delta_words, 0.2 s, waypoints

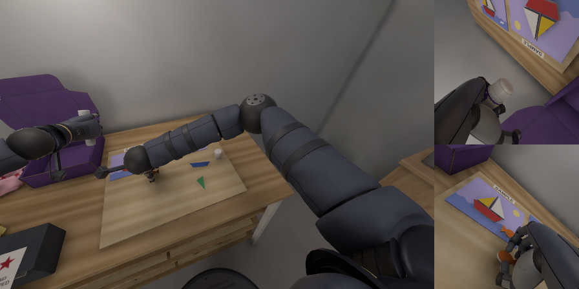R -244 504 347, 0 100 0, -37 0 93, 8, tips 18 29 107, 18 62 109, 6 44 69, -10 41 61, -21 40 56. L -466 358 445, -65 32 69, -76 -28 -59, 9, tips 15 -12 124, 19 -37 68, 5 -35 67, -9 -32 62, -28 -85 109. Base. Camera 534, 0 71 71, 100 0 0

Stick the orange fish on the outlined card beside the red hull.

R right 5 up 11 away 116 tipaway 0 close 3t500501498i500497498m500500501r500499501l501499501 L right 0 tipnear 1 open 3t500500500i500497496m500496495r500497495l500499500 B500500500
